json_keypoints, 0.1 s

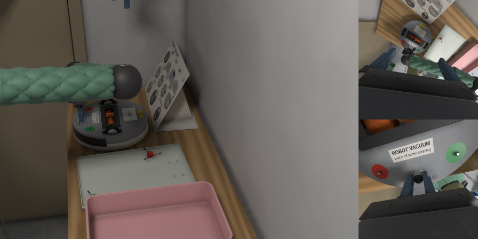R 605 137 862, 0 0 -100, -34 -94 0, 24. L 797 87 1345, 0 0 -100, 0 -100 0, 110. Camera 51 -1668 1921, 43 75 -50, 87 -50 0
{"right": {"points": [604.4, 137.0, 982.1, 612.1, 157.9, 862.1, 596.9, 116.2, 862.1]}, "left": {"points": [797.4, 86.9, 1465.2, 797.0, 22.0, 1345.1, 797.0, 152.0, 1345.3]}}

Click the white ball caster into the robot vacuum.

{"right": {"points": [605.9, 138.0, 985.6, 609.3, 147.3, 865.6, 602.5, 128.5, 865.6]}, "left": {"points": [798.2, 88.2, 1466.0, 798.1, 23.3, 1345.9, 798.0, 153.3, 1346.0]}}
